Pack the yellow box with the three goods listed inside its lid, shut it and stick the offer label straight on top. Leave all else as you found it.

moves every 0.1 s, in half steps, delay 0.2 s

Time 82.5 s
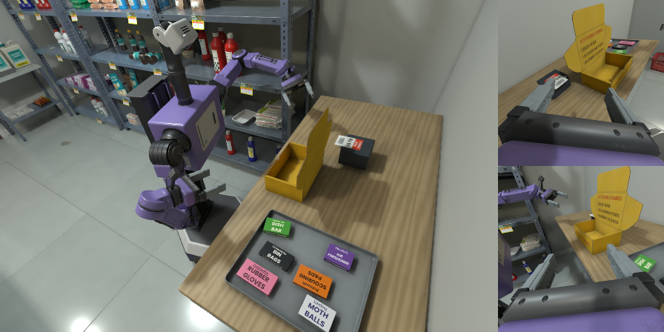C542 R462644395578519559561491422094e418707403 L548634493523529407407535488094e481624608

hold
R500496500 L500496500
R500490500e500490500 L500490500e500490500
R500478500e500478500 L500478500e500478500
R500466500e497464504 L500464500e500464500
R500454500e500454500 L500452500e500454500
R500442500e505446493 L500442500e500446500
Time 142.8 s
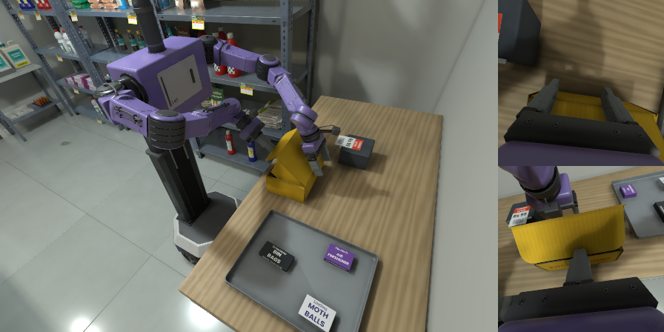C542 R513651434568561459449500414000e441586387 L559666421535592480449500414080e514601511

R521526487 L503502497483500472500e509520537
R503518497 L503500497478502463500
R491512505 L504498496477502459500
R484508509 L503498497478502460500
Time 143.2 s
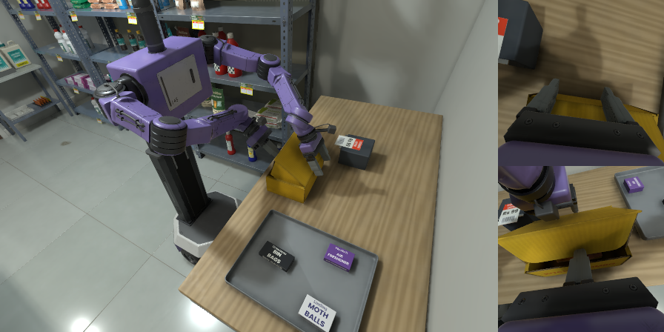C542 R518656431566563460449500414000e440591387 L559665421544586475450500414080e515602514

R482506510 L500498497481502466500
R481504509 L499500499486502475500
R478502511
R480500510 L500504500496500493500
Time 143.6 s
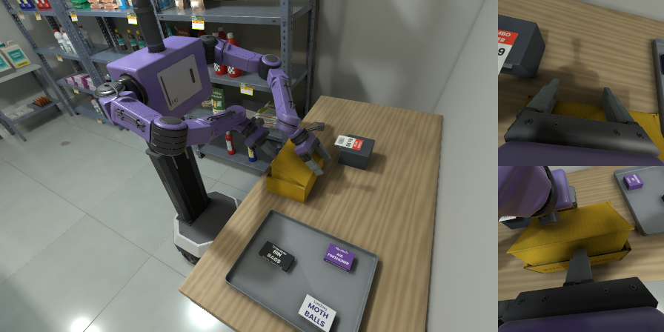C542 R516658433566563460449500414000e441592387 L559664420559573466449500414080e517605520

hold
hold
hold
hold
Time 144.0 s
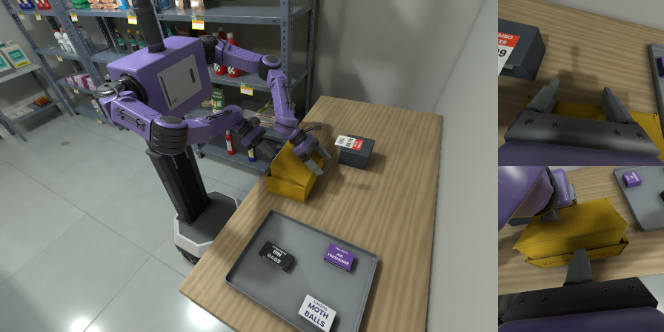C542 R513658434567563460449500414000e441591387 L559664420563568463449500414080e517606522

R496496504 L488484505
R491492508 L481464517500502497500
R490484509501500501500 L483438544503504495500
R492478509503500503500 L500428572508506491500
R508464506505500509500 L525432598512508484500
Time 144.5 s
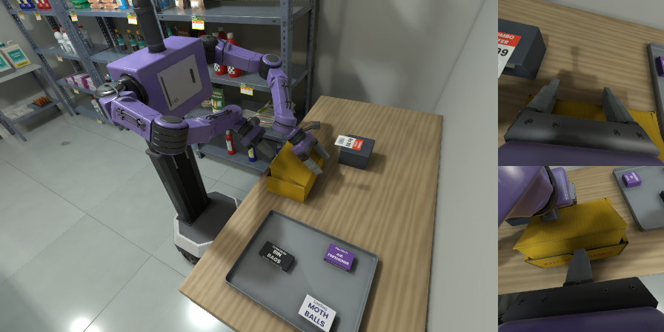C542 R512658435566563460449500414000e441591387 L558662421563568463449500414080e517604523

R528454502509500516500 L544446610515510481500
R549448494513500523500 L555456614520514477500e504470604
R560454487517500528500 L557462607524516476500
R572472473519500531500 L547468589527518473500
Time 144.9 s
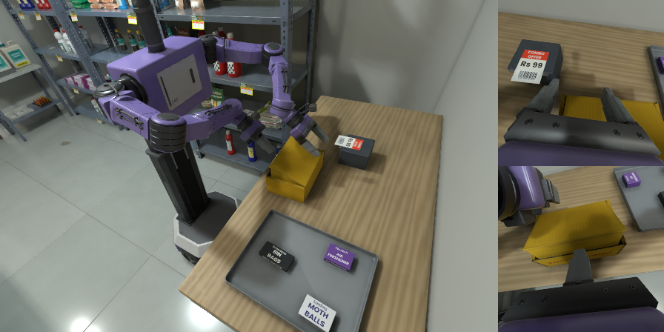C542 R513652436564567462449500414000e441588387 L560650436567565464446509416080e521597538

R577496464519500531500 L536474567529518469500
R554526471516500524500 L524480543529520469500
R524552484509500513500 L517486528530520468500
R499566499 L513488518527520468500
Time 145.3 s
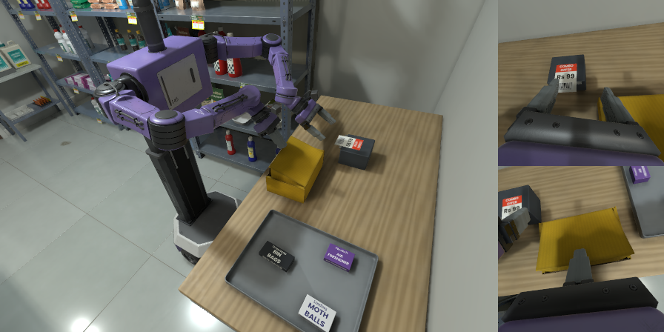C542 R524647432550581469449499414000e441587387 L569645452573559466441529425080e520592552

R491566505 L508492515527520468496
R490556506 L506496513527520468500
R493546504 L506502513530520468496
L508508512530520468500
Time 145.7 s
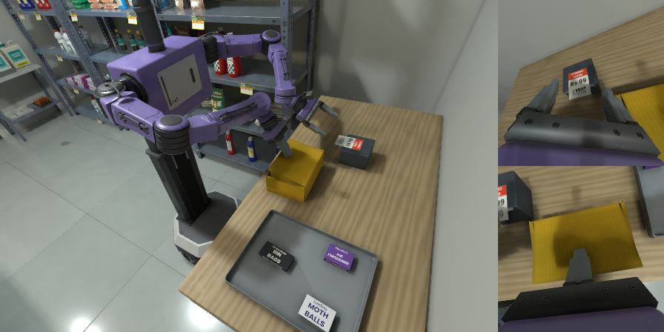C542 R527656431545585473449500414000e442593389 L571642456579550466440553440076e520590555

R500512500 L508510512529520469496
R510494494503500503500 L508514512527520468500
R522480486502500506500 L506520513527520468496
R540460475504500507500 L508524512527520468500
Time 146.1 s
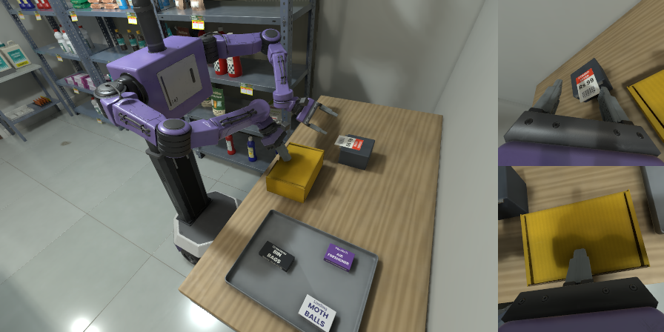C542 R526661431546585473449500414000e442595390 L572643458583542464445571455068e520589555

R553446469505500509500 L508526512529520469496
R557438465506500510500 L508526512529520469500e497518505
R556438467505500509500 L505526512529520469496e497518505
R547448472504500507500 L505528512527520468500e497518505
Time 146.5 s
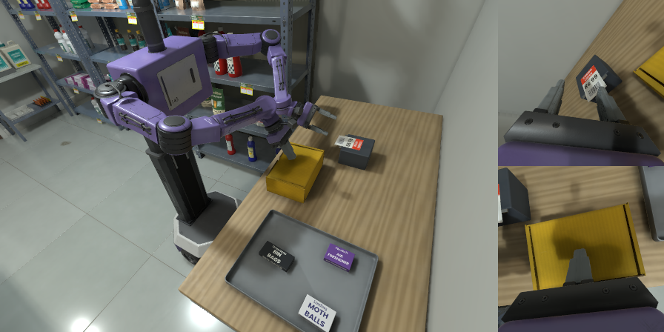C542 R532656428542587474449499414000e444593391 L574647460586531460458588477060e519590556

R537462481504500504500 L504528510527520468496e498510504
R521478487 L504526510527518470500
L502522509523516474496
L501512504515510484500
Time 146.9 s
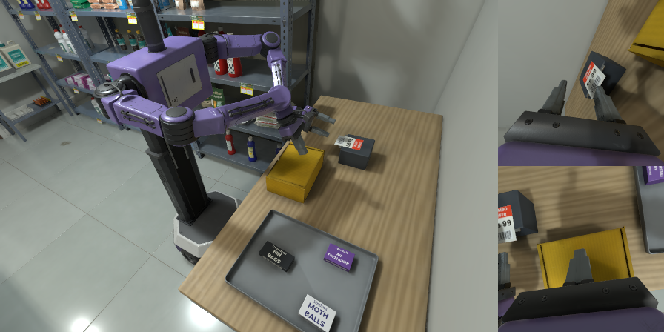C542 R540648423538590477449499414000e447589395 L575651462586523455471596494052e519593557

L500506503506504492496
hold
R500500500 L499502501500500500496
hold
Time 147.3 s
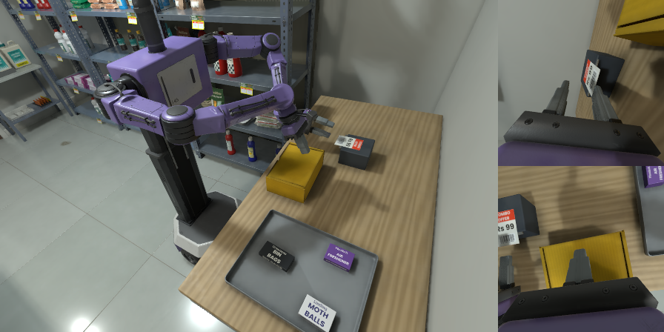C542 R542646422537590478449500414000e447589395 L575654463585517450485599509044e519594557

L500500500500500500496
hold
L500498500500500500496
hold
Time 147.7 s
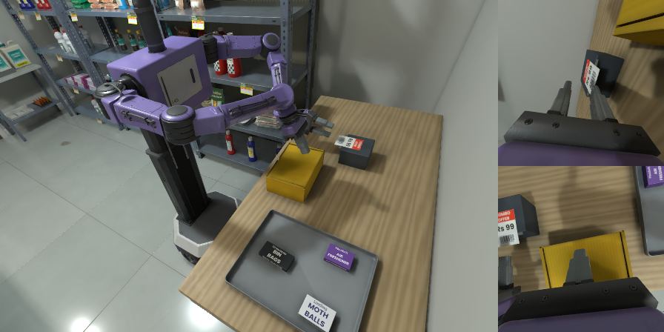C542 R542646422537590477449500414000e447589395 L575655463585517450485599509036e519594557

L500500500500500500496
hold
L500504500
L501516499496500493500
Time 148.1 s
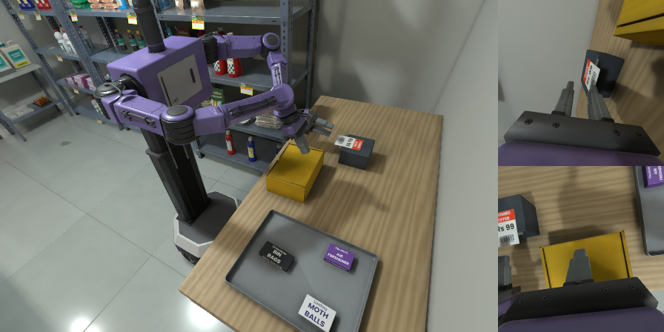C542 R542646422537590477449500414000e447589395 L575654463585517450485599509028e519594557

L506534498494500487497
L512546492490498482500
L518546487490498482497
L525534483
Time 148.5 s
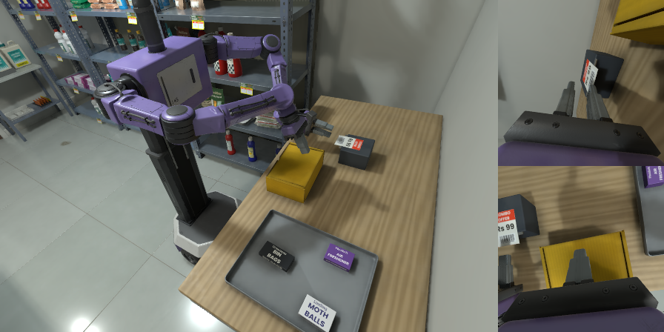C542 R542646422537590477449500414000e447589395 L576657463585513450488599507025e519596555

L531518481496500493500
L532508479
L531502481
L522500489
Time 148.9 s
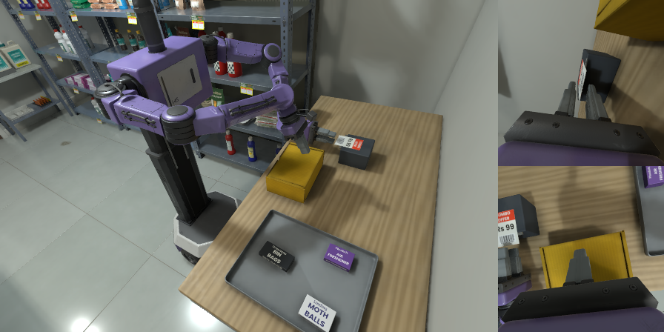C542 R542646422537590477449500414000e447589395 L580663460586504450496600502022e519602547

L510500494500500500497
L504500499
L500500500500500500496
hold
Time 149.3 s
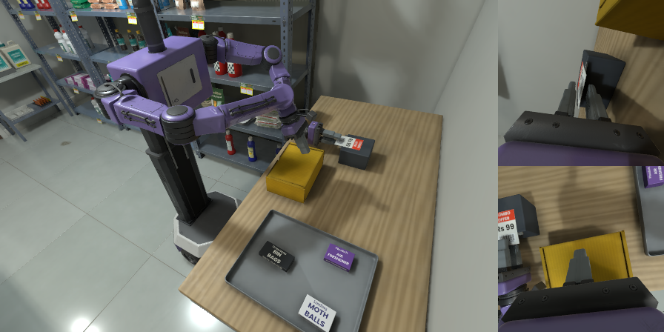C542 R542646422537590477449500414000e447589395 L584664458586504450497600502019e519603544

L500500500500500500496
hold
L500500500500500500497
hold
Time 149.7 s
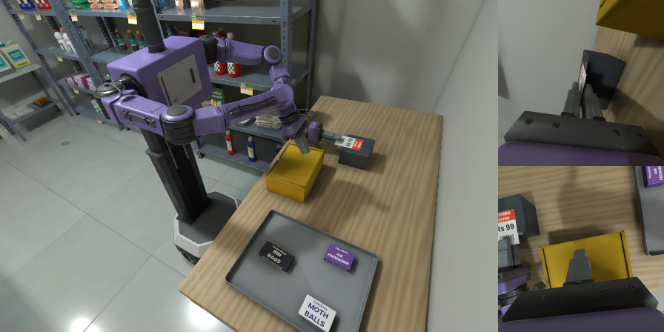C542 R542646422537590477449500414000e447589395 L584664458586503450497600502011e519603544

L499500501500500500497
hold
hold
hold
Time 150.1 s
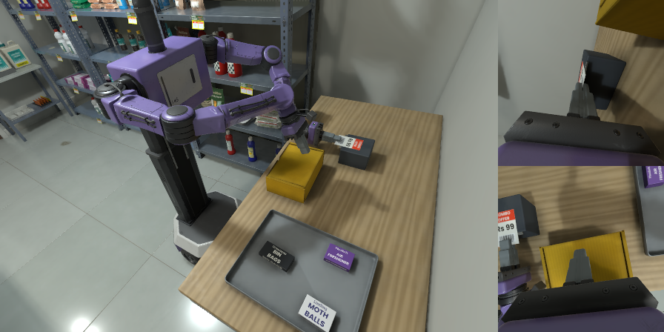C542 R542646422537590477449500414000e447589395 L584664458586503450497600502000e519603544

hold
hold
hold
hold
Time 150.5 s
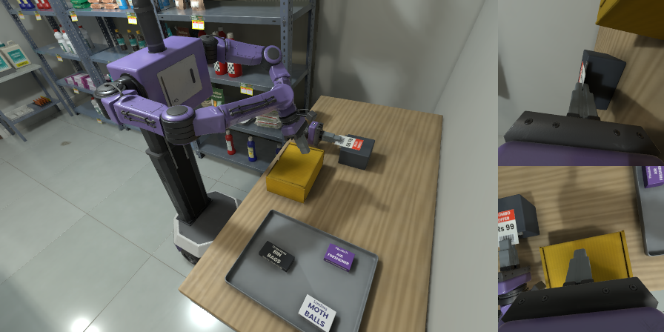C542 R542646422537590477449500414000e447589395 L584664458586503450497600502000e519603544

L491478505
L485456508
L471436507
L459428499500500500500
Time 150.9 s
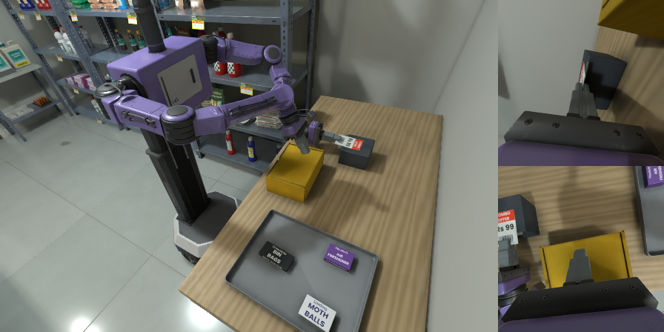C542 R542646422537590477449500414000e447589395 L584663458586503450497600502000e519603544

L437434481501500501500
L416442462
L400450447503500503500
L389458441
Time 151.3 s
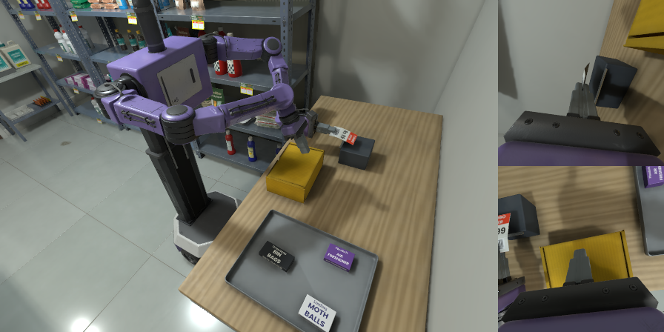C542 R542646422537590477449500414000e447589395 L576651457586504450496600502000e520596550

L385468439501498504500
L381484437501498504500
L382502436e497520425
L382518436503500503500e491532417
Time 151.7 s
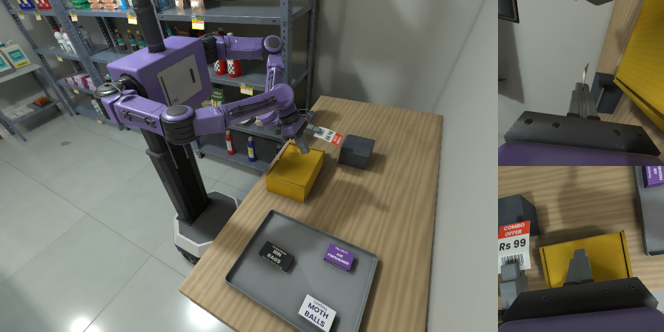C542 R542646422537590477449500414000e447589395 L557644448586507450494600503000e521594545

L386532441503500503500
L391536444503500503500
L411534453
L431526465500500503500
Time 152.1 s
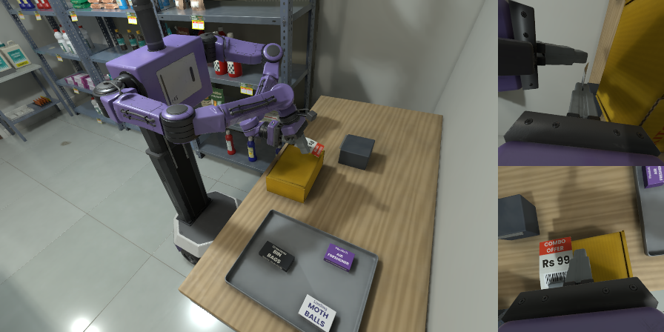C542 R542646422537590477449500414000e447588396 L539646438587509451492600504000e520598531

L460516479
hold
hold
hold
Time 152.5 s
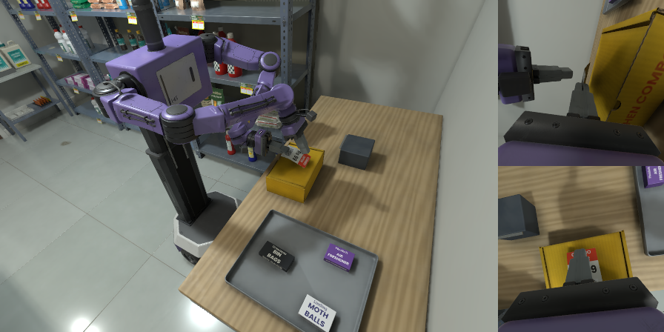C542 R542646422537590477449500414000e447588396 L526651431587510451491599505000e517602520

hold
L500500500
hold
hold
R503516500500498500500 L500512500
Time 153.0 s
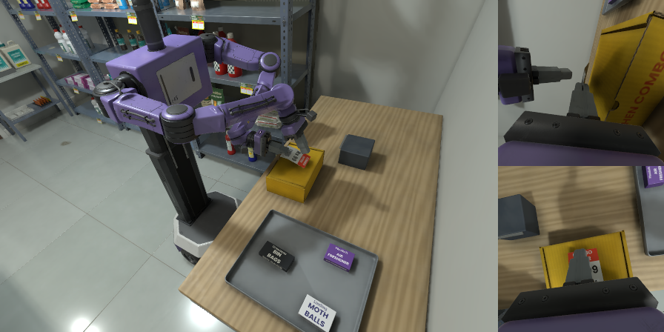C542 R542646422537590477449500414000e447588396 L526651431586510451491599505000e516603519

R506532498 L500524500501500499500
R507546496500496500500 L501534499
R510548496 L503536500
R509548498 L503526500
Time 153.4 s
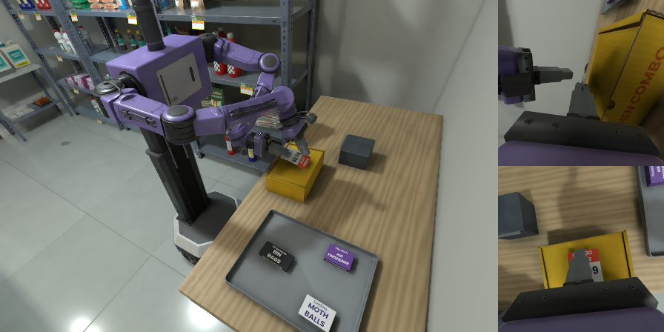C542 R542649422537590478450500414000e447589396 L526654431586510451491599505000e516603519

R504546499500498500500 L499516501
R500540500
R499532499
R500524500
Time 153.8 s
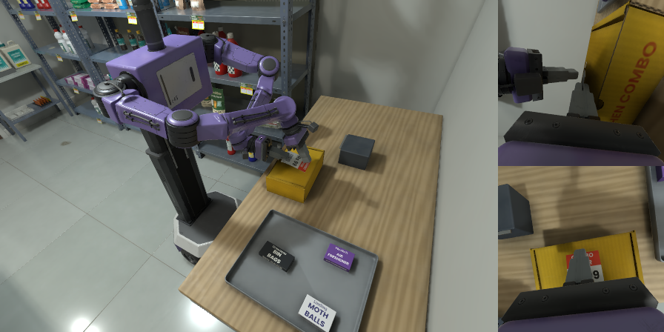C542 R544657421538590478451500413000e448594398 L526658431587510451491599505000e515606518

R500520500
hold
R500510500
hold
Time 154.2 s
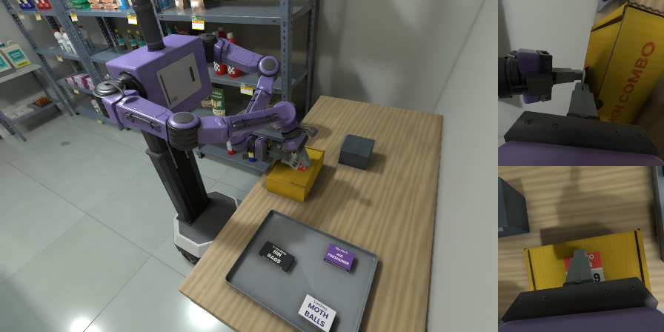C542 R543661421538590478451500413000e448596398 L526658431587510451491599505000e515606518

hold
L500500500500500500514
hold
hold
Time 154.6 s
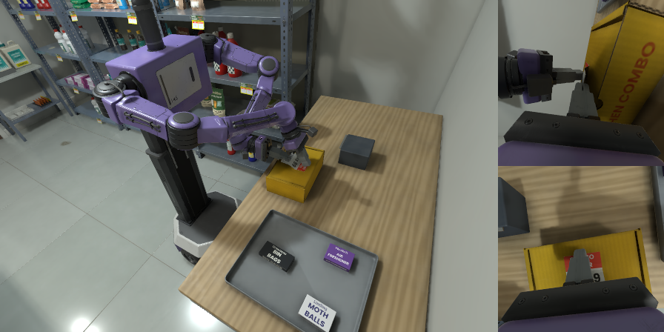C542 R543661421538590478451500413000e448596398 L526658431587510451491599505000e515606518

hold
L493498504
L477494513
L459488529501500501500e504496507
